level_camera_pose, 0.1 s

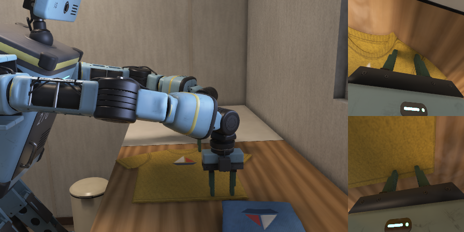R 124 445 896, 0 100 -1, 100 0 3, 45. L 116 448 1276, 0 100 0, 100 0 3, 45. Base. Camera 1262, -1 24 97, 100 3 0
R531611474500600499600500503045 L529612569500600500600500503045 B500500500

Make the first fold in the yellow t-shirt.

R531612474 L529613569
